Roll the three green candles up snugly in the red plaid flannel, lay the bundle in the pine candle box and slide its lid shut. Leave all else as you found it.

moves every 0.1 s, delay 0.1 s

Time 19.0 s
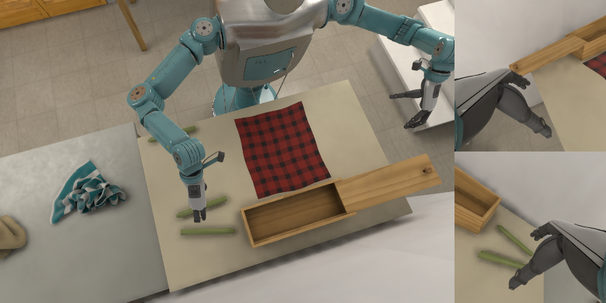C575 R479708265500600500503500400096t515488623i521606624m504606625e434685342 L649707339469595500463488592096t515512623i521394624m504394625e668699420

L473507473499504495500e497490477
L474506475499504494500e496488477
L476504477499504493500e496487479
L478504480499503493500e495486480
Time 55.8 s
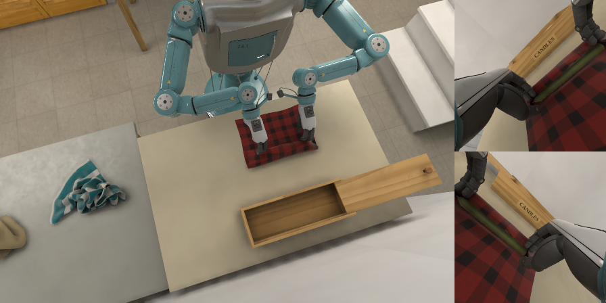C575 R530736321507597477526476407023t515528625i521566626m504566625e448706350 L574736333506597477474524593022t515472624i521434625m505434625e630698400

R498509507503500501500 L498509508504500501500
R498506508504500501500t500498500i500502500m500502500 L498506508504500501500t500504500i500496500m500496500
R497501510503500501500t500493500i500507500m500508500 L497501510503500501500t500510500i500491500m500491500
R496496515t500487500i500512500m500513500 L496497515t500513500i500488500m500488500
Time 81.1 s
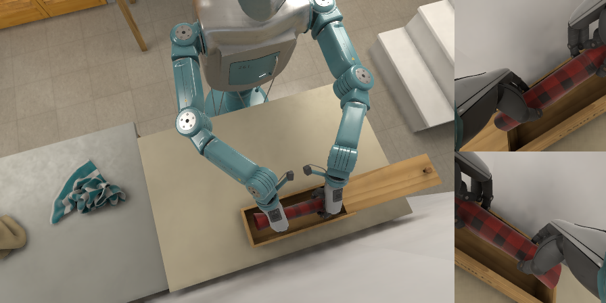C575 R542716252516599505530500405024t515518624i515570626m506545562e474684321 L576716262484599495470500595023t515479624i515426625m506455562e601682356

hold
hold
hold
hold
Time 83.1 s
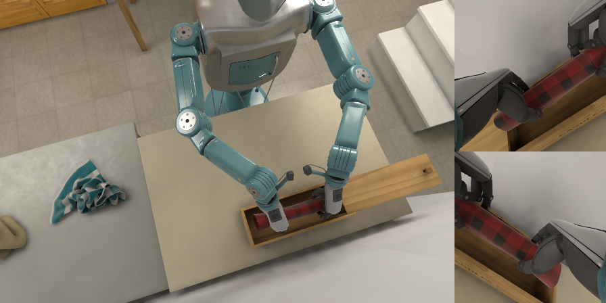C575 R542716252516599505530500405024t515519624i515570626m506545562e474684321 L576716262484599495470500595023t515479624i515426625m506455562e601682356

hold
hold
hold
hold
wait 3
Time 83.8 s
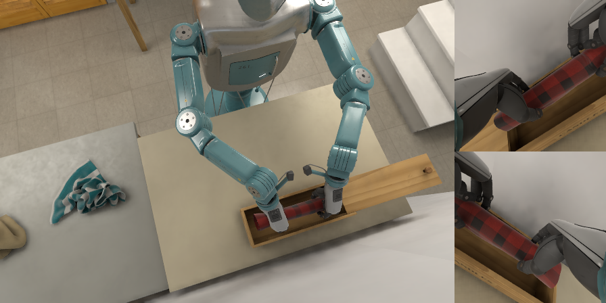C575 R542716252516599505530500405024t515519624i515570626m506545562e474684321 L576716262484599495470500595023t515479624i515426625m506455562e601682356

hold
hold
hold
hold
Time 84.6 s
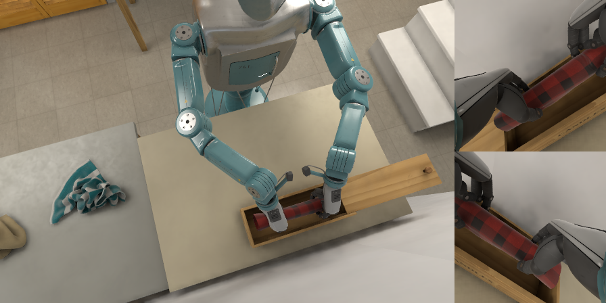C575 R542722252516599505530500405024t515519624i515570626m506545562e474687321 L576722262484599495470500595023t515479624i515426625m506455562e601685356

R500534498 L501534498
R500532498 L501532498
R500526497 L501526497
R501521496 L501521497
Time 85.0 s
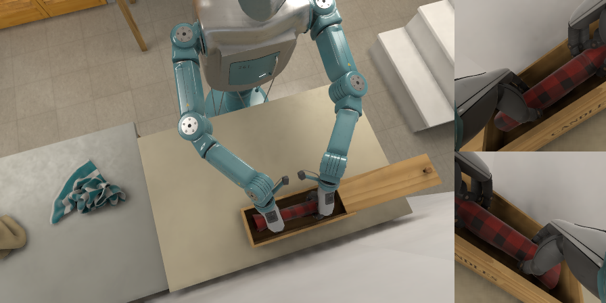C575 R543736251516599505530500405024t515519624i515570626m506545562e474694322 L576736261484599495470500595023t515479624i515426625m506455562e600692357

R501513497500500499500 L501514497
R501510499m500500501 L501510498
R500505499t500514498i501489497m500499503 Lt501488498i501511498m500501503
Rt500505499i500499499m500498507 Lt500498500i500502500m500501504
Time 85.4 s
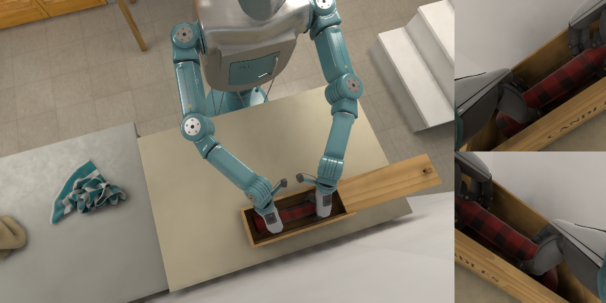C575 R543739250517598505530500405024t515519624i515570626m506545563e476695322 L577739260484599495470500595024t515479624i515426625m506455562e599693356

Rt500499500i500506500m500500508 Lt500505500i500496500m500502510
Rt500498500i500507500m500500510 L500502500t500505500i500495500m500501507
Ri500506500m500501509 Lt500505500i500495500m500500508
Ri500503500m500500508 Lm500499509
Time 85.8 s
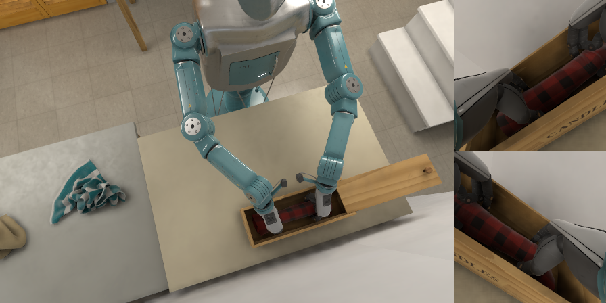C575 R543739250517598505530499405029t515516625i515577625m506544571e476695322 L577739261484599494470500595031t515485624i515422625m506456570e599693356

Rm500500507 Li500499500m500500509
Ri500499500
Rm500501505 Lt501499500i500501500m499499504
Rt499502500 Lt501498500
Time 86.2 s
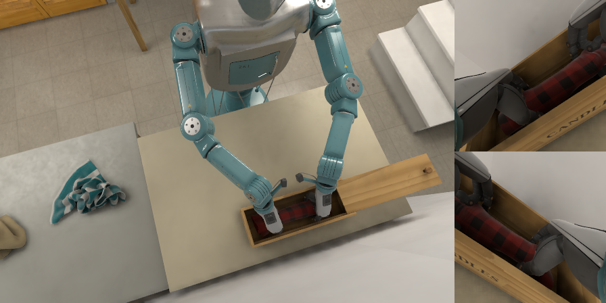C575 R543738250517598505530499405030t515515625i515577625m506543575e476695322 L576739261484599494470501595033t515487625i515421625m506457577e599693356

Rt499503500
hold
Rt500503499 Lt500497499m500500501
Rt500503499
Rt500504499 Lm501500500
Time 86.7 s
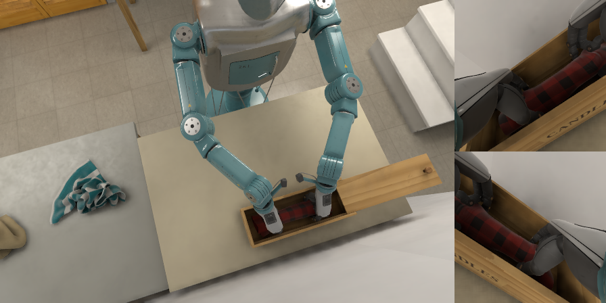C575 R543738250517598505530499405030t515515624i515577625m506543575e476695322 L576739261484599494470501595033t515487624i515421625m506457577e599693356

Rm499501503 Lt500496500
R500502499t500504500 L500500499m500500499
R500493500 L500492499t500495500
R500481500t500504500m500501502 L500479500
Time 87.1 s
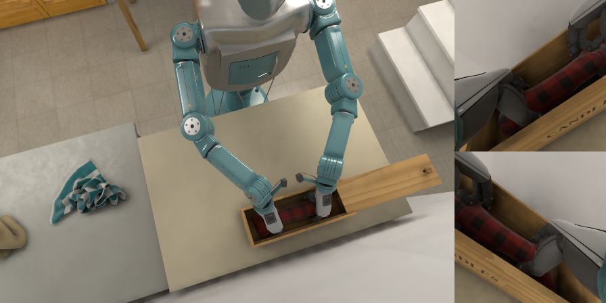C575 R543738250517598505530500405028t515517624i515577625m506544577e476695322 L577738260484599495470500595031t515485624i515421625m506457575e599693356

R500463501e499478496 L500461501m500500499
R499451504t500499500m500500498 L502452503t500497500i500504500
R494449509 L509451505t500492500i500509500e509473501
R487456515t500498500m500500498 L521457508t500489500i500512500e518476505
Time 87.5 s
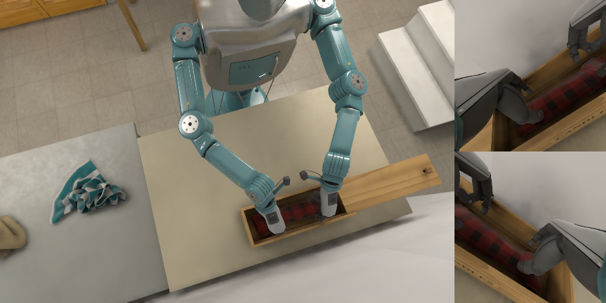C575 R542720252517598505530500405027t515518624i515577625m506544576e473686321 L578720261484598494470500595024t515480624i515425625m506457575e601684356

R474466525t500498500 L538466513t500490500i500512500
R464477533 L553477517500500499500t500491500i501512500
R456486536 L562488520499500497500t500491500i500506500
R456491534 L566495521498500496500t500498500i501506500
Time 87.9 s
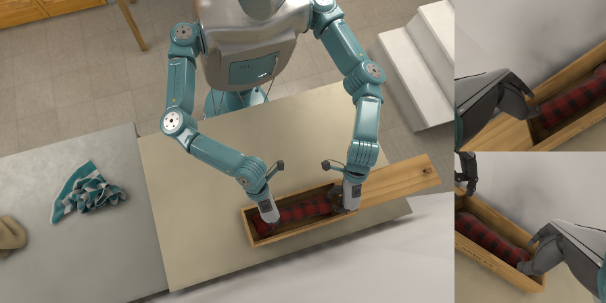C575 R531710262517598504530499405028t515517624i515577625m506544575e453685321 L594710267485599494470501595007t515469624i516438626m506457574e616681363

R464495527 L568500522498500496500t500497500i500504500
R477497519 L569501522498500496500t500501500i500502499e538503529
R489499509 L569502521498500496500t500493498i501507497m500500498e534501529
L569501521498500495500t500498500i500501500m500500499
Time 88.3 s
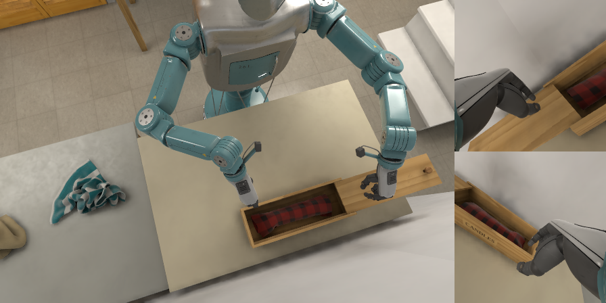C575 R518707272517598504530499405029t515517624i515577625m506544575e441686324 L626710277492599490470507595000t516466624i516444624m506456574e633682375

L569502522498500495500t500498500i500502500
L569501522498500495500t501495498i501505498m500500498
L568501522498499496500t500502501i500498501m500500499
L568501521497499496500t499500500i500499500m500500501
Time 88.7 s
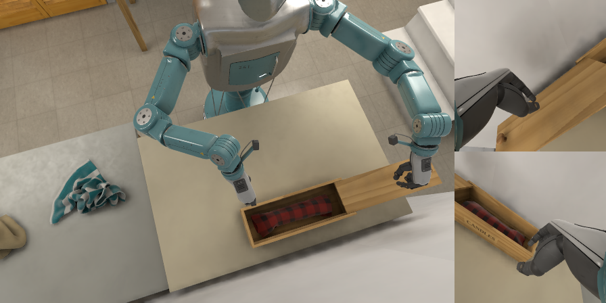C575 R518707272517598505530500405029t515517624i515577625m506544575e441686324 L651710285498599488470511595000t516461623i517448623m506456572e641684384

L567502521497500495500t500497499i500502499m499500500
L562501520498500495500t500500501i500497501m500500499e506495509
L548501516499499496500t500501501i499496501m500500501
L532500510499499497500
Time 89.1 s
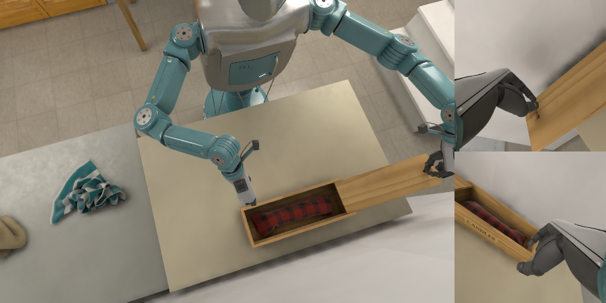C575 R518707272517598505530500405029t515517624i515577625m506544575e441686324 L680710294504599484471516594000t515463624i516444625m506456572e644683389

L515501504
hold
hold
L502507500
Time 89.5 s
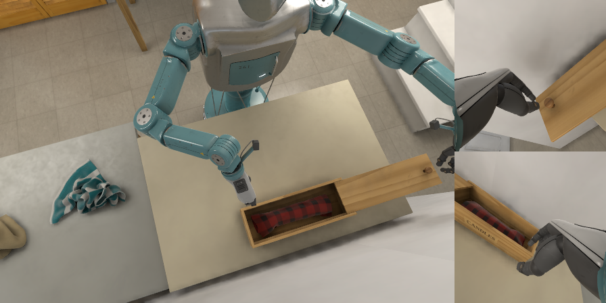C575 R518707272517598505530500405029t515517624i515577625m506544575e441686324 L684711295505599484471517594000t515463624i516443625m506456574e644682388

L504515501
L502521501
L497521499
L486515496
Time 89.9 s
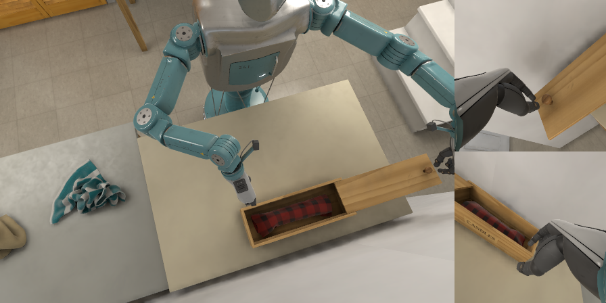C575 R518707272517598505530500405029t515517624i515577625m506544575e441686324 L685717295506599484471517594000t515463624i516443625m506456574e644686389

L475507492
L462501488
L452500485
L447500484i500500501e498501497
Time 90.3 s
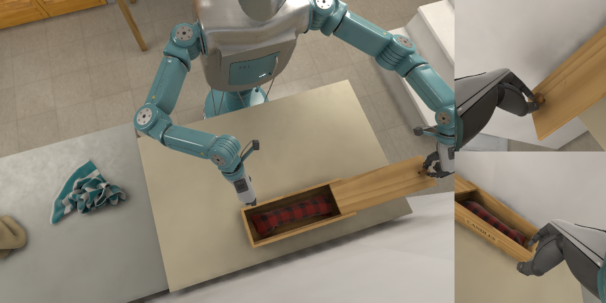C575 R518707272517598505530500405029t515517624i515577625m506544575e441686324 L673719292506598484470517594000t514464624i516442625m506456574e645689390

L446500484e495500492
L447500483t502500500i500501500e492501489
L446501483e490501485
L446500483
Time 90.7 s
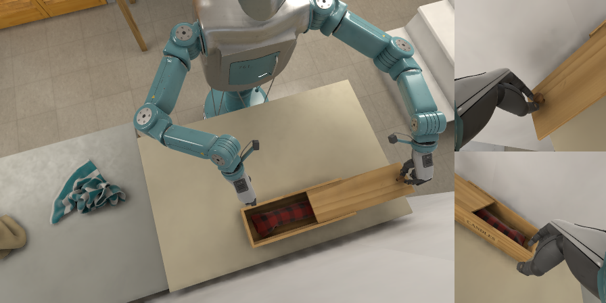C575 R518707272517598505530500405029t515517624i515577625m506544575e441686324 L648720284506598484470517594000t514465625i516442626m506456574e642689386

L446499484t502499500i500501500
L446499484
L446500483i500502500
L446500483t502498499
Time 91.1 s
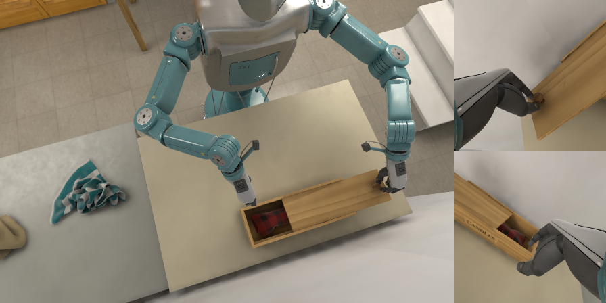C575 R518707272517598505530500405029t515517624i515577625m506544575e441686324 L629720278506598484470517594001t515465625i516442626m506456574e635690377

L448500484i500502499e476497477
L454500486e477496480
L461499488t502498500e479497483
L470499491t502497500e483499487
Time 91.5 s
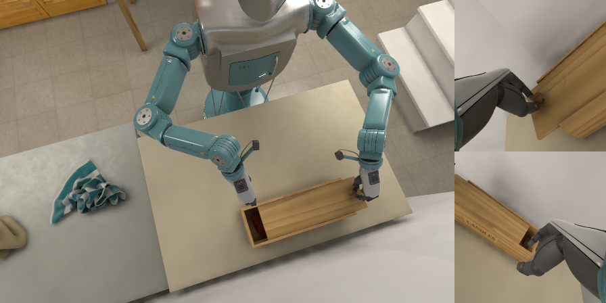C575 R518707272517598505530500405029t515517624i515577625m506544575e441686324 L609720272506599484470517594000t515465624i516442626m506456574e625689369

L478499493i500502499e487499491
L486499495
L490499497t501497499
hold
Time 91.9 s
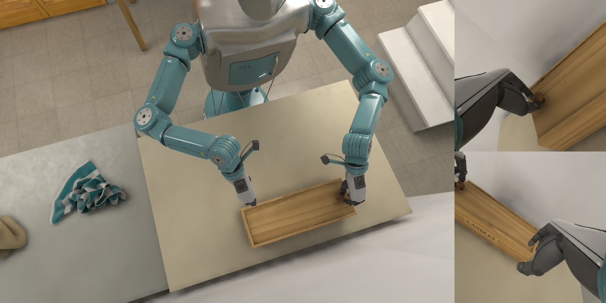C575 R518707272517598505530500405029t515517624i515577625m506544575e441686324 L601720269506599484470517594000t515465625i516442625m506456574e621688366

hold
hold
L499496500i501503499
L502492502t503500499i500500499
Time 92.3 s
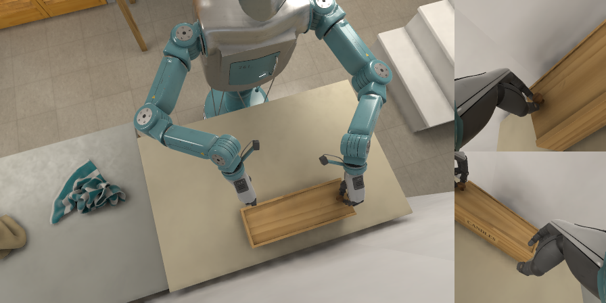C575 R518707272517598505530500405029t515517624i515577625m506544575e441686324 L601719269506599484470517594001t514465625i516442625m506456574e621688366

L505484505t503506499i499494499
L506477511t503513499i499486499
L502476522t500514500i499486500
L496479534t499509501i500491501
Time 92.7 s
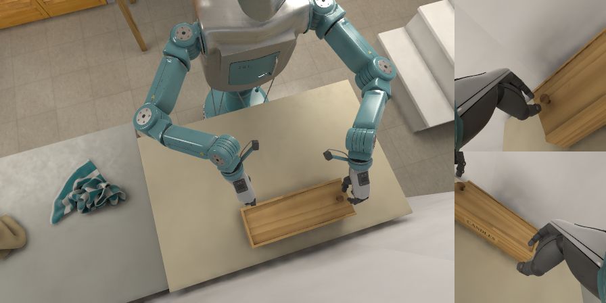C575 R518707272517598505530500405029t515517624i515577625m506544575e441686324 L602712274505598483471517594016t517475624i515431624m506456574e625686368

L490482543t498504501e523494519
L489486546e522494520
L490490538t499500500
L493495526
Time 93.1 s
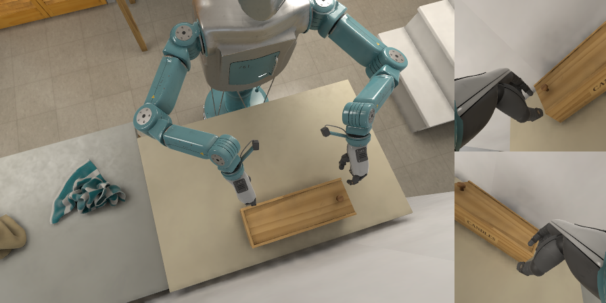C575 R518707272517598505530500405029t515517624i515577625m506544575e441686324 L597705292506598483471518594022t515479625i515427625m506456574e634684376

L497498513
hold
L500500501
hold
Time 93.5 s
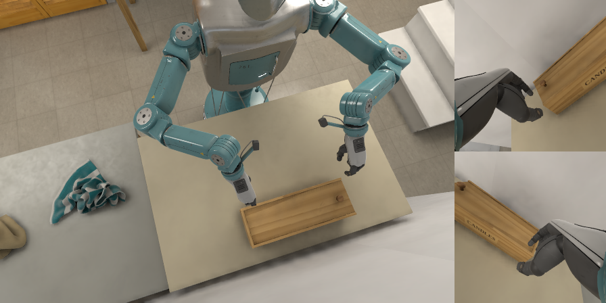C575 R518707272517598505530500405029t515517624i515577625m506544575e441686324 L597705294506598483471518594022t515479624i515427625m506456574e635683377

hold
hold
hold
hold
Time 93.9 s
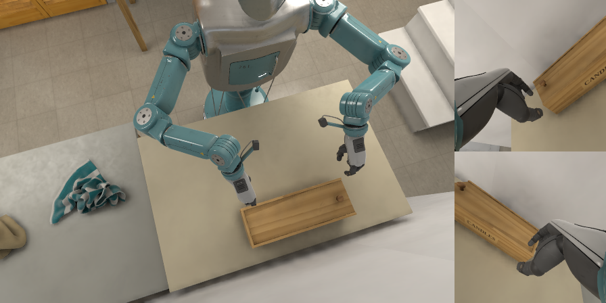C575 R518707272517598505530500405029t515517624i515577625m506544575e441686324 L597705294505598484471517594022t515479624i515427625m506456574e635684377

hold
hold
hold
hold
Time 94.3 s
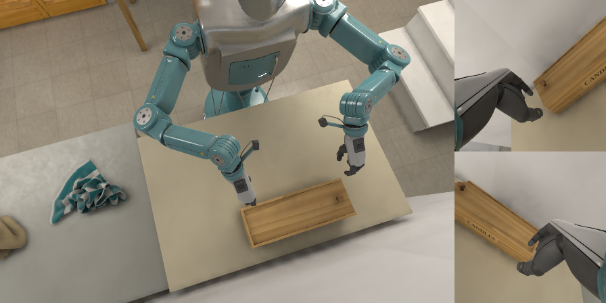C575 R518707272517598505530500405029t515517624i515577625m506544575e441686324 L597705294505598484471517594022t515479624i515427625m506456574e635684377

done
